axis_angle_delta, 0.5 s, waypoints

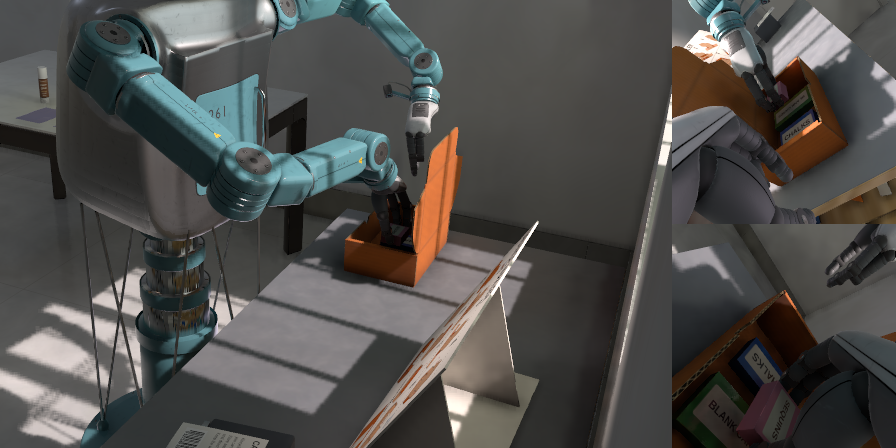R 431 128 70, 25 2 -97, -9 100 0, 44, tips 15 16 124, 21 75 125, 4 75 125. L 366 366 112, 11 -6 -99, -34 94 -9, 18, tips 15 -24 124, 15 -69 125, 6 -44 74. Base. Camera 991 -1230 763, -41 81 -42, 88 47 5

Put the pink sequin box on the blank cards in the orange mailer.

right position: 0.0 0.0 -3.4; rotation: 0.61 -0.77 0.19 0.2; gripper: 3.0; thumb: 0.2 2.1 -0.4; index: 0.0 -1.3 -0.3; middle: 0.0 -0.8 -0.2
left gripper: 1.7; thumb: 0.0 -0.1 0.0; index: 0.0 0.0 0.1; middle: 0.0 0.0 -0.1
base: 0.0 0.0 0.0
